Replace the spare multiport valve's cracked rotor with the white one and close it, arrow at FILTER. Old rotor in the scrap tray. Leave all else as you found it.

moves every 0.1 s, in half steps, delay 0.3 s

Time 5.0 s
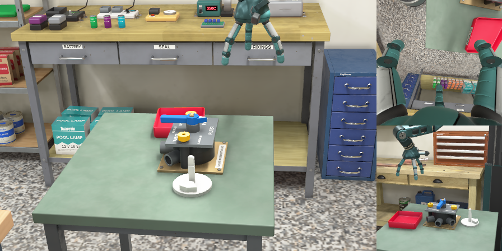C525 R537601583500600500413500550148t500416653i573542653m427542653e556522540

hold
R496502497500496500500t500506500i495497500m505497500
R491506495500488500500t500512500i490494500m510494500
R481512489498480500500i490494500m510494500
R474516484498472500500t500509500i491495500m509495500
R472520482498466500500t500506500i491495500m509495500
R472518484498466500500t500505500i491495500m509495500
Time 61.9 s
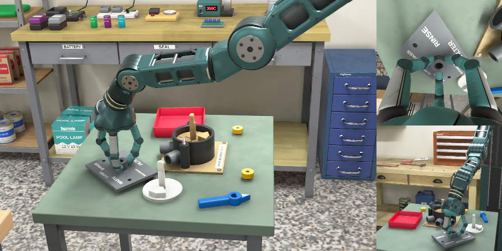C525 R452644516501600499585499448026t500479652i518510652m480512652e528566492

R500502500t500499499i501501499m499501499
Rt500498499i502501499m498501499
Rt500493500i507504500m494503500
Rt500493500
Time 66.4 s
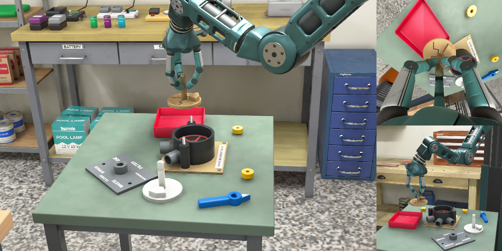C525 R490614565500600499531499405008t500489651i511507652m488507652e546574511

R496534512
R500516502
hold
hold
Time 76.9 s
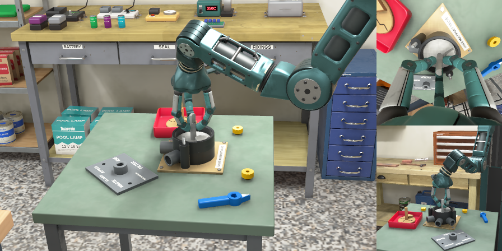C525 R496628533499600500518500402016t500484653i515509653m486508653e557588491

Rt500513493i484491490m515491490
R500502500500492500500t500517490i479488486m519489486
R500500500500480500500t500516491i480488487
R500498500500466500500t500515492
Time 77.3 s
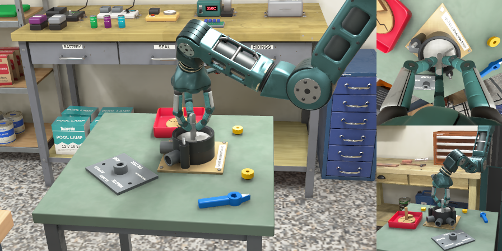C525 R496628533500600500518500402011t500487653i513508653m489506653e557588491

R500500500500456500500
R500500500500452500500
R500498500500450500500
R502498500500452502500
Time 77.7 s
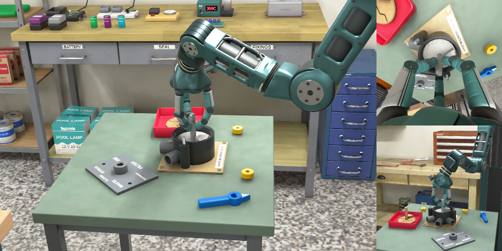C525 R495628533500600499537499407009t500488652i512507652m490506652e559589491

R502500500500458502500t500515492i480488487m519489487
R500500500500470500500t500509496i488493494m511494494
Rt500501500i499499500m501499500
Rt500499500i501500500m499500500
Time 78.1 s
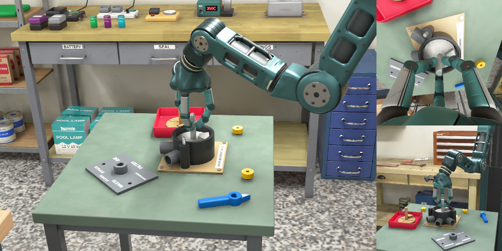C525 R496628533500600499567500426009t500488652i512507652m490506652e563591491

Rt500499500i501501500m499501500
Rt500498499i501501499m499501499
Rt500498499i502501499m498501499
Rt500492499i506504499m493504499
Rt500493500i505503500m494503500
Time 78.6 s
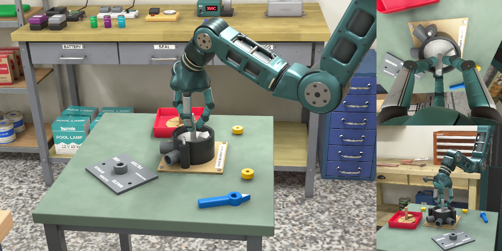C525 R495628533500600500574500433013t500486653i514508653m488507653e563591491

Ri503502500
hold
hold
hold
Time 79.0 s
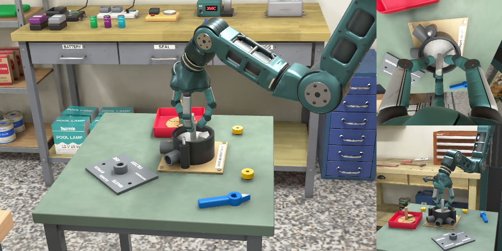C525 R495628533500600500574500433026t500479652i519511652m482510652e564591491

R500484500
R500466500t500497500i503502500m497502500
R500454500t500491500i508504500m492505500
R498448500500498500500
R490450497
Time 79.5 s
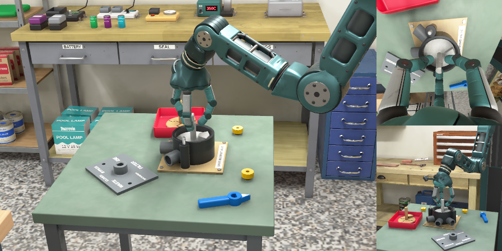C525 R496625533500600500574500433027t500478652i519511652m482511652e563591491

R481460493500496500500
R462478486500494500500
R444498479500494500500
R431520473500494500500
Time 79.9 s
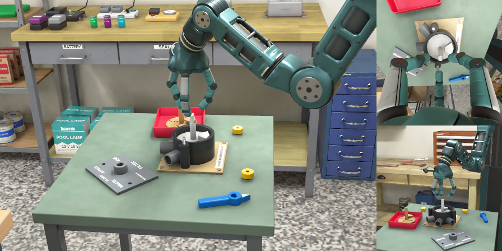C525 R494615532500600500575500434044t500469652i526515652m474515652e560589493

R422536470500494500500
R420546468500492500500
R422550470500492500500
R426554471500492502500
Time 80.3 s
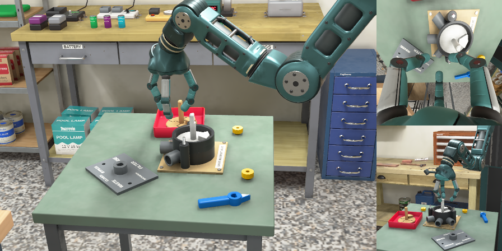C525 R482616528500600500578500437045t500469652i527515652m474515652e552585493

R428556471500492502500
R431556473500492502500
R439552477502492502500
R452540483502494502500
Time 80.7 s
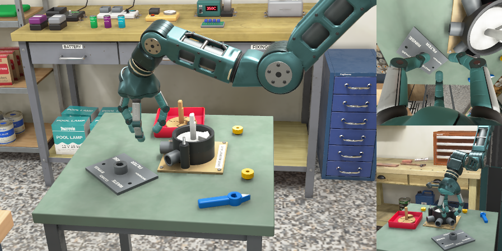C525 R465628521501600499582499442045t500469652i527515652m474515652e542579492

R467526489
R485514494500498502500
hold
R500500500500500502500
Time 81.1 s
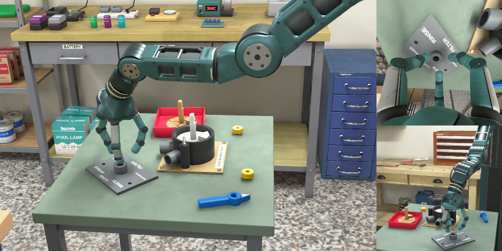C525 R452637516501600500584499446045t500469652i527515652m474515652e531570491

R500500502
hold
R500504500t500502500i498499500m502499500
R500516500t500505500i496498500m504498500
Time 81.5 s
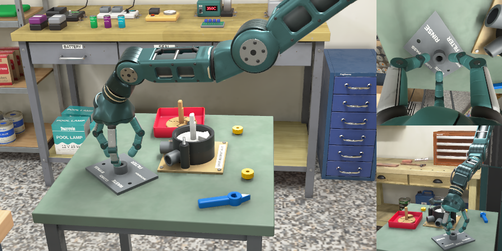C525 R451638516500600500585500447045t500469652i527515652m474515652e529568491

R500530500
R500530500t500504500i496498500m504498500
R498522500t500504500i496498500m504498500
R500512500t500504500i496498500m504498500
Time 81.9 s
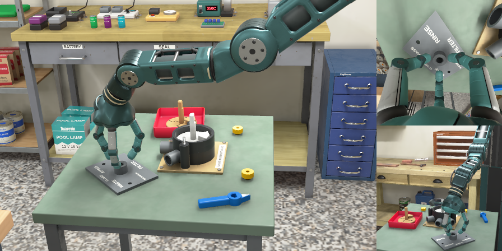C525 R451641516500600500585500447040t500472652i525514652m476514652e529567491

R500504500t500504500i496498500m504498500
Rt500504500i501500500m499500500
Rt500504499i495497498m506497498
R500498500t500512494i483490491m517490491
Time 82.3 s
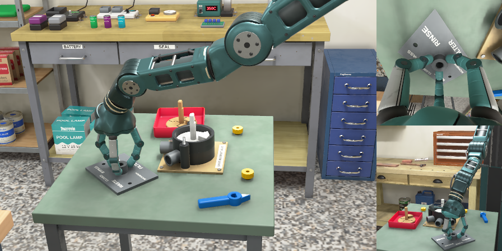C525 R451645516500600500585500447031t500476652i521512652m479512652e526564492

R500484500500504500500t500520489i473485484m527484483
R502464500500510500500t500522488i472484482m529484481
R512440504500518500500
R523422508500526500500m528484482
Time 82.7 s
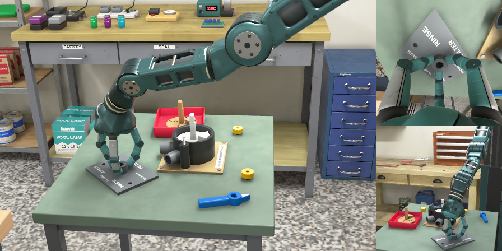C525 R451645516500600500584500446027t500479652i520511652m481511652e526564492

R538416514500532500500
R551420522500534500500
R563428526500534498500
R569436529500534498500
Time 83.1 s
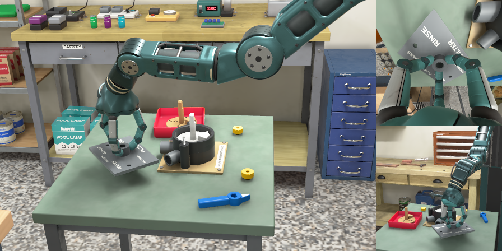C525 R454631517499600500575500434026t500480651i519511652m481511652e531571490

R576448532500534498500
R582456533500534498500
R586464533498534498500
R588474535498534498500
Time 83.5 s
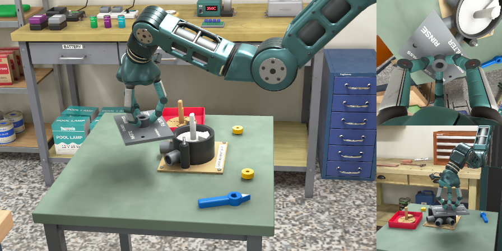C525 R468616523499600500556501417026t500480651i519511652m481511652e539577490

R582490535500532498500
R572504529500528498500
R550516520500522498500
R525522512500514498500
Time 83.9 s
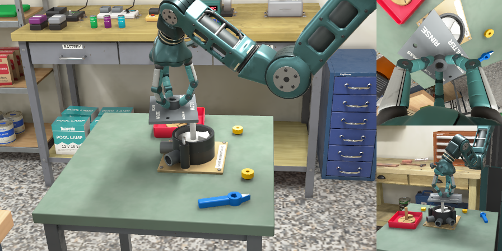C525 R487609530499600500533500406026t500480651i519511652m481511652e547582492

R509516505500506498500
hold
hold
hold
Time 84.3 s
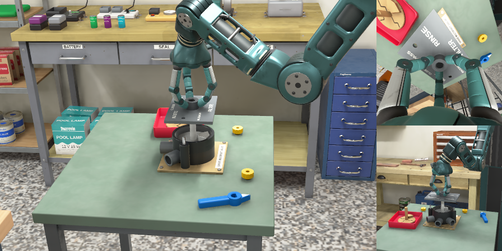C525 R496613533499600500520500402026t500480651i519511652m481511652e553586493

R500510498500502500500
R500520498500504500500
R500526498500504500500
R498526500
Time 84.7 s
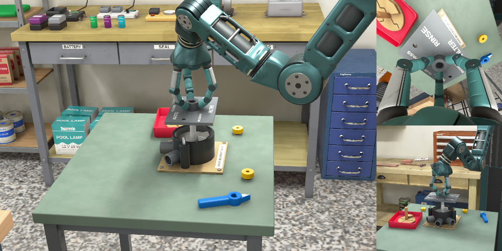C525 R496614533500600500519500402026t500480651i519511652m481511652e553586493

R500524500
R502526500
R502520500
hold
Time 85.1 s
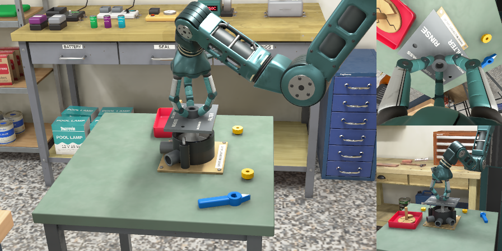C525 R496619533499600500517500401026t500480651i519511651m481511652e555587492

hold
hold
R500512498
R500522498
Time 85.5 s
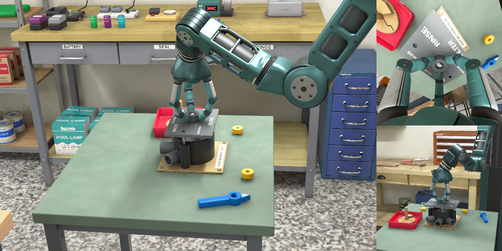C525 R496621533499600500517500401026t500480651i519511651m481511652e556587492

R500528500
R500528500
R500528500
R500526500
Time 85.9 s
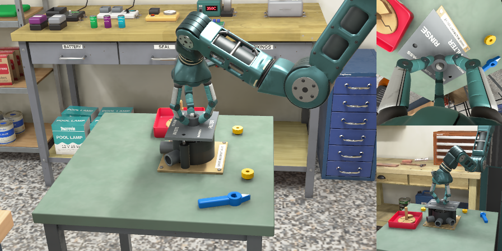C525 R496624533499600500517500401026t500480651i519511651m481511652e556588491

R500518500
Rt500516492i478489488m522488488
R502506498t500506498i492496497m508496497
R500502498t500499500i500500501m500500501
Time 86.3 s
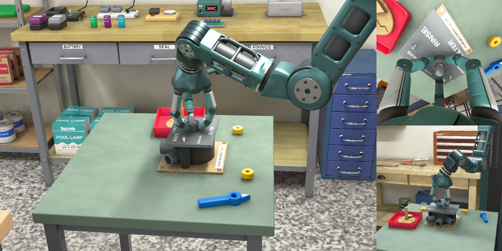C525 R496628533499600500517500401026t500480651i519511651m481511651e557588491

R500500500t500499500i501501500m499500500
Rt500498500i501501500m499501500
Ri501501499m498501499
Rt500494500i505503500m495503500
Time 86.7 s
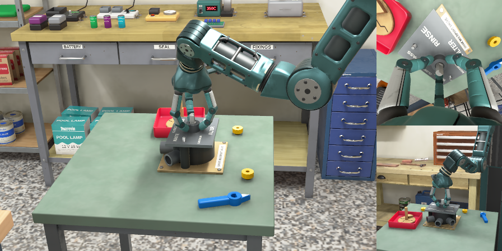C525 R496628533500600500517500401029t500478652i520512652m480512652e557588491

Rt500493500i506503500m494503500
Ri504502501
Rm498501500
R500494500t500500501
R500480500t500505499i494497498m507496498
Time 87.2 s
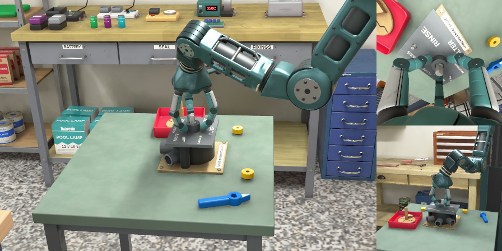C525 R496628533500600500517500401039t500472652i524514652m476514652e557588491

R500460500t500500501i499500500m500500501
R503438505t500502499i497498499m502499499
R510426512t500510497i488493496m511494496
R519434521t500501500i499500500m501499500
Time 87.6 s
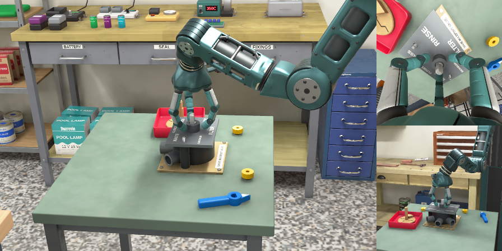C525 R496626533500600500517500401042t500471652i525515652m474515652e557588491

R529452533500502500500t500506498i493496497m508495497
R540476542t500495502i506504503m495503503
R549500552
R556524559500502498500
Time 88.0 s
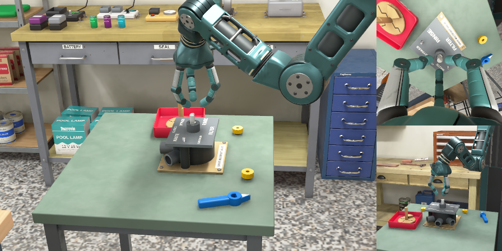C525 R498612536499600500517500401025t500478650i517510650m482511650e554586494

R560542562
R556554557
R552562554500502500500
R549568550
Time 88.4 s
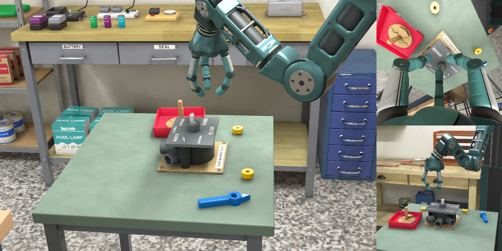C525 R508611547500600500516500401036t500473652i523513652m478513652e559587498

R542572545
R535574538
R526568528502502500500
R516554515
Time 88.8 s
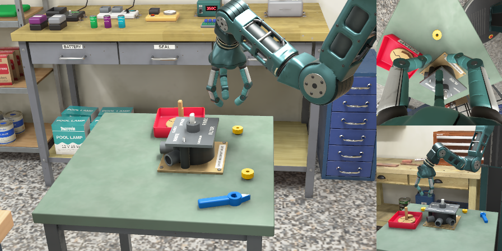C525 R520624559500600499514499401037t500473652i523513653m477513653e567590499

R507536507
R502516502
hold
hold
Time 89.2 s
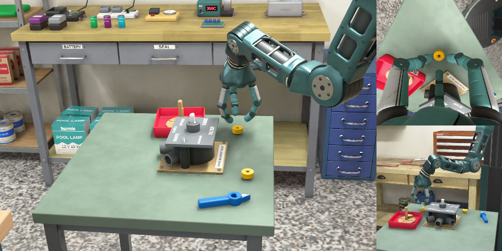C525 R526639565500600499514499401037t500473652i523513653m477513653e572591499

hold
R500516500t500501500i498499500m502499500
R498532500t500505500i495497500m505497500
R498532500
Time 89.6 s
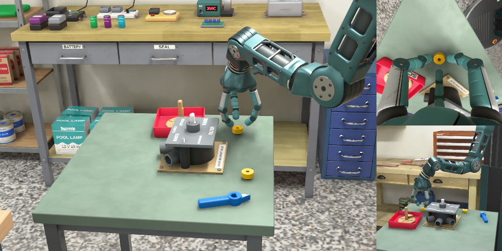C525 R526641565500600500514500401037t500473652i523513653m477513653e572592499

R500522500t500505500i495497500m505497500
R502512500t500505500i495497500m505497500
Rt500505500i495497500m505497500
Rt500502499i496498498m504498498
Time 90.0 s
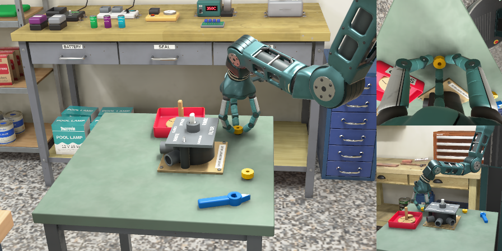C525 R526646565500600500514500401028t500477652i519511653m481511653e572592498

Rt500508496i489494494m511493494
R500500498t500513493i482490489m518490489
R498484500t500515493i481489489m519489489
R496464499
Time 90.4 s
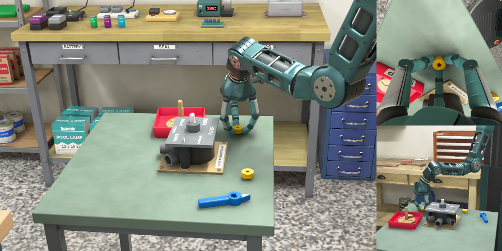C525 R526647565500600500514500401024t500479653i517510653m483510653e572592498

R487440494
R474424486500502500500
R455424477
R438434468500502500500
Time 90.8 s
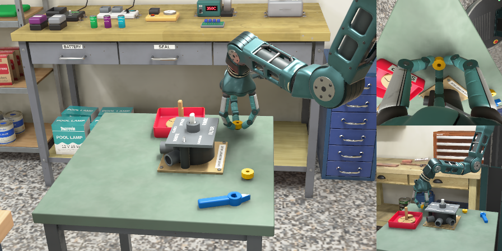C525 R526642565500600500513500401022t500480652i516509652m484509652e572592498

R425448460498502500500
R419460458498502500500
R419476458
R425490460500502500500
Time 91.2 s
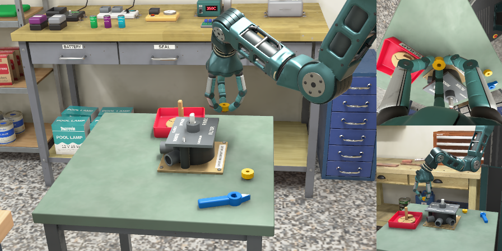C525 R515627559500600500512501401022t500480652i516509652m484509652e566589500

R444502471
R464510482
R483508491
hold
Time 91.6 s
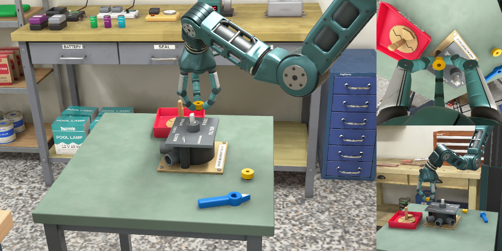C525 R498622551500600500511500401022t500480652i516509652m484509652e555585500

hold
R502506498
R501510496
R501514496
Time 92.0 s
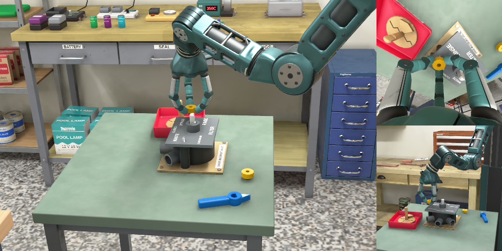C525 R495624549500600500511500401022t500480652i516509652m484509652e552583499

R500514500t500510495i486492492m514492492
R500510500t500504499i495497498m505497498
R500506500t500499500i501500500m499500500
Rt500499500i501501500
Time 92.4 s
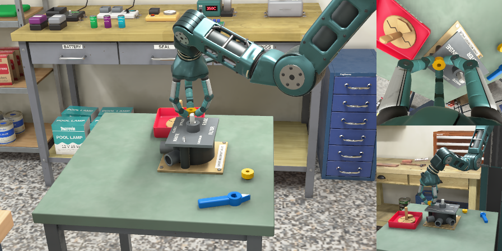C525 R495626548500600500511500401022t500480652i516509652m484509652e552584499

Rt500498500i502501500m499501500
Rt500498500i502501500m498501500
Rt500495500i505503500m494503500
Rt500494500
R498500500t500497500
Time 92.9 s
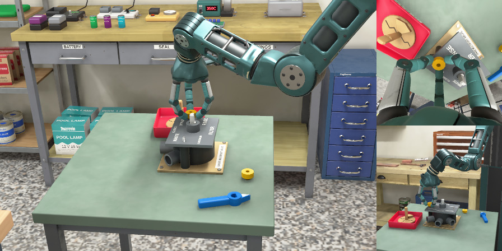C525 R495627548500600500511500401026t500478652i518511652m482511653e552584499

R486502500i502501500
R472502498
R466502495
R473500490
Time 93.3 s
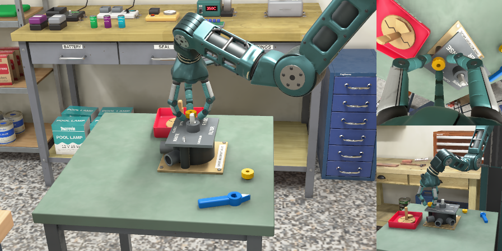C525 R494627548500600500511500401037t500472652i523513652m477513653e553584499

R495500477
R518500472i495497499
R533502495
R538500516i499500500
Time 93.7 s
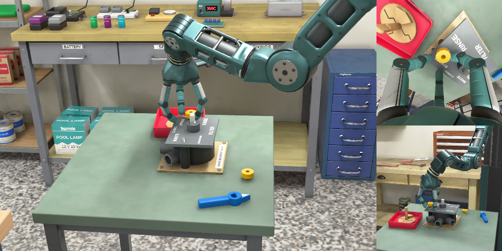C525 R489627546500600500511500401040t500473652i527515653m476514653e548582499

R546502503
R546500489t500504499
R538500506
R520500527t500506498
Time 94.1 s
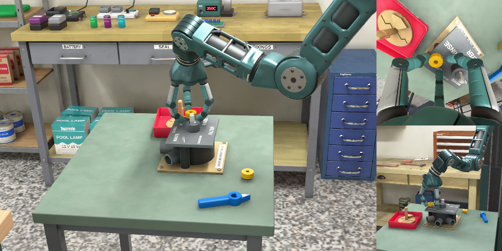C525 R495627546499600500511500401040t500470653i523513653m476514653e553585497

R487502530t500501500
R466502525
R472500540
R487502547t500499500m505497499
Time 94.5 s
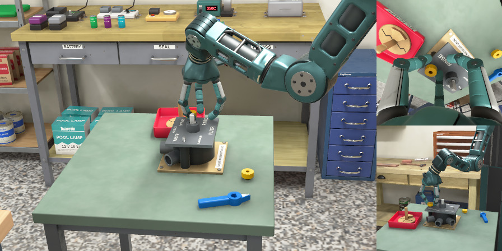C525 R501628548500600500511500401037t500474652i523513653m475514653e558587497

R479500529
R467498501m507496498
R480498475m502499499
R494500459
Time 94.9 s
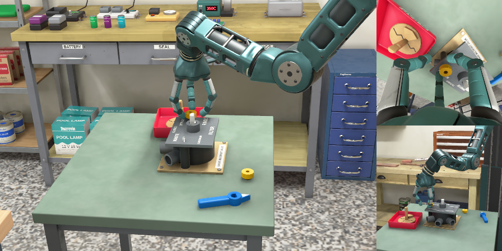C525 R496628555500600500511500401039t500473652i523513653m474515653e553583502

R480500459m499501500
R469500467
R487500466i495497498
R513500468i493496498
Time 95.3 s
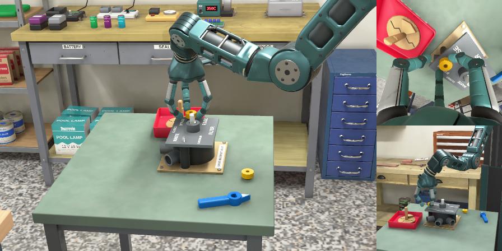C525 R492628550500600500511500401039t500473652i526515653m478513652e550582501

R531502495i497498499
R538500516i499500500
R548500505i501501500
R546500489t500504499
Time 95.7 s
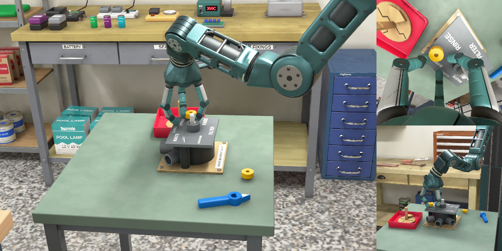C525 R491628544499600500511500401038t500472653i523513652m477513652e551584497

R538500506t500506498
R520500529
R487502530t500501500
R466502525
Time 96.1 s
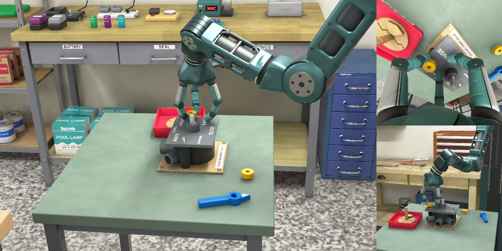C525 R500628545499600500511500401038t500471653i523513652m477513652e557587496

R472500538t500499501m502499500
R487502547
R479500531m506496499
R467498503m507496498
